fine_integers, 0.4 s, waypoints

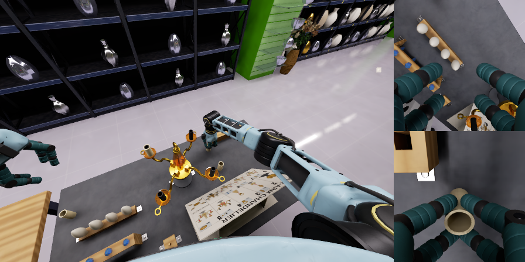R 565 -164 58, 0 0 -100, -96 -27 0, 2, tips 19 -9 130, 19 9 130, -19 6 130, -19 -6 130. L 347 373 400, 0 0 -100, 91 -41 0, 32, tips 19 24 131, 19 -24 131, -19 -24 131, -19 24 131. Base. Head -10 50. Camera 130 -12 735, 63 -11 -77, -17 -98 0
56458,-16446,5807,25030,-18932,2,211,1859,-938,13012,1857,893,13043,-1857,649,12970,-1857,-635,12994,34738,37338,40012,26373,17056,-8,3227,1860,2421,13093,1857,-2426,13103,-1857,-2370,13094,-1857,2432,13088,0,0,0,-1738,8737

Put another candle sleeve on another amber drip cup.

56439,-16006,13047,25032,-18935,8,0,1836,-365,12738,1857,-263,12531,-1857,5,12746,-1857,91,12693,34732,37428,39989,26378,17058,2,3280,1873,2462,13099,1857,-2508,13093,-1857,-2368,13099,-1857,2473,13075,2,-5,-4,-1733,8738
